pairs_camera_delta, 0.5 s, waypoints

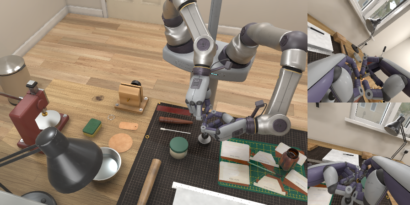R 181 55 1000, 25 84 48, -55 53 -64, 0, tips 18 35 113, 24 63 114, 5 32 79, -11 28 70. L 175 52 1007, -74 -40 55, 64 -66 39, 0, tips 16 -40 114, 24 -59 114, 5 -32 79, -11 -28 71. Camera 900, -2 -70 -71

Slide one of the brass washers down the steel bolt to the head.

R: position x=+0 y=+0 z=+0 grip=+6 thumb thumb_x=+0 thumb_y=-5 thumb_z=+0 index index_x=+1 index_y=+8 index_z=+0 middle middle_x=+0 middle_y=+3 middle_z=+16 ring ring_x=+0 ring_y=+2 ring_z=+16 | L: position x=+0 y=+0 z=+0 thumb thumb_x=+1 thumb_y=-6 thumb_z=-6 index index_x=-1 index_y=+7 index_z=-4 middle middle_x=+0 middle_y=-1 middle_z=+0 ring ring_x=+0 ring_y=+0 ring_z=+0
